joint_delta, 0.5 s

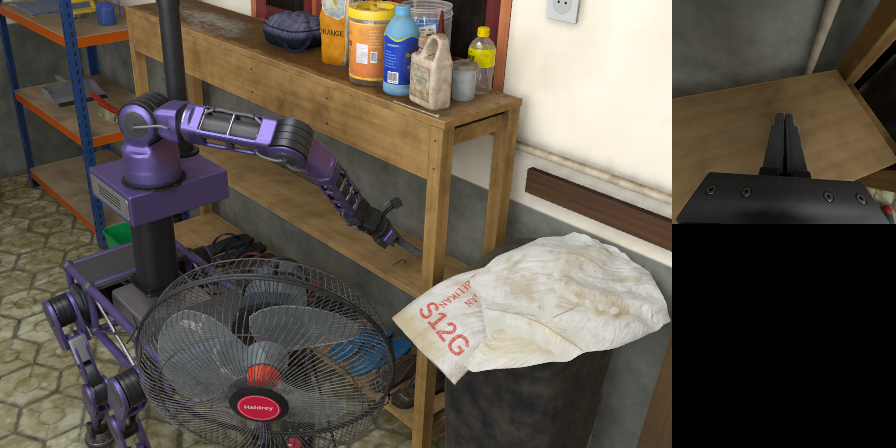R joints -32 89 40 82 8 -29 121, 335 615 621, 27 71 -65, 94 -35 1, 1. Torso joints 86. Camera 1659 -744 1676, -69 56 -46, 63 78 0

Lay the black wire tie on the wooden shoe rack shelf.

R490528502464491508498499
